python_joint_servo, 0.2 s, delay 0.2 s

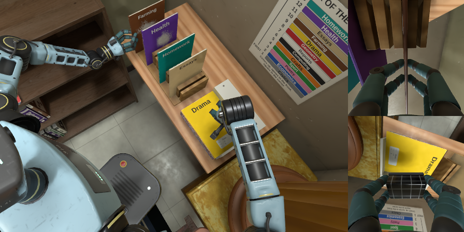R joints 107 51 -105 103 -93 75 142, 547 -208 1029, 26 0 -97, 0 100 0, 67, tips 19 -41 132, 19 42 132, -19 42 132, -19 -41 132. L joints 58 60 -104 76 -84 -45 77, 641 368 901, 98 -20 0, 20 98 3, 0, tips 19 7 130, 19 -9 131, -19 -8 130, -19 8 130. Torso joints 726. Base. Camera 246 -188 1724, 25 18 -95, 65 -76 3
right.servo_j([1.862, 0.894, -1.836, 1.795, -1.618, 1.317, 2.483])
right.gripper.move(0.067)
right.move_thumb(0.019, -0.041, 0.132)
right.move_index(0.019, 0.042, 0.132)
right.move_middle(-0.019, 0.042, 0.132)
right.move_ring(-0.019, -0.041, 0.132)
left.servo_j([1.006, 1.046, -1.807, 1.333, -1.468, -0.791, 1.342])
left.gripper.move(0.000)
left.move_thumb(0.019, 0.007, 0.130)
left.move_index(0.019, -0.009, 0.131)
left.move_middle(-0.019, -0.008, 0.130)
left.move_ring(-0.019, 0.008, 0.130)
torso.move(0.726)
base.move(0.000, 0.000, 0.000)

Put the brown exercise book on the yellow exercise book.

right.gripper.move(0.052)
right.move_thumb(0.018, -0.023, 0.130)
right.move_index(0.018, 0.010, 0.126)
right.move_middle(-0.018, 0.010, 0.126)
right.move_ring(-0.018, -0.010, 0.126)
left.servo_j([0.935, 1.333, -1.839, 1.641, -1.542, -0.896, 1.341])
left.move_thumb(0.019, -0.015, 0.117)
left.move_index(0.019, 0.023, 0.108)
left.move_middle(-0.019, 0.023, 0.109)
left.move_ring(-0.019, -0.022, 0.110)
base.move(0.000, 0.000, 0.001)
